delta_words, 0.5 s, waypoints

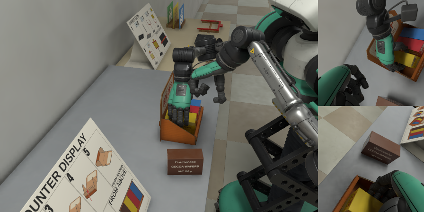R 94 604 841, 12 97 22, -23 24 -94, 40, tips 15 19 124, 21 74 125, 4 74 125, -12 74 122, -27 71 109. L 131 443 695, -3 99 -16, 77 -8 -63, 29, tips 16 -16 107, 16 -77 107, 6 -44 74, -10 -41 66, -21 -39 60. Base. Camera 683, 0 55 83, 100 1 0

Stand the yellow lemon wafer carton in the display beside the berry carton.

R left 1 up 1 near 2 tipaway 0 open 3t500499500i500502500m500502500r500501500l500501500 L right 0 close 1t500500499i499500500m500500500l500500500 B500500500
